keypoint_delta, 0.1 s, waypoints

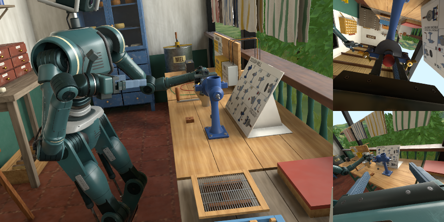R -131 204 909, 78 14 61, 62 -1 -79, 110. L 159 360 1364, 4 0 -100, 100 -2 4, 30. Base. Camera 560, -4 33 94, 99 11 0

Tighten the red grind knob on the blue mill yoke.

R500500500500501499500501499 L501500500479477500521527502 B500500500
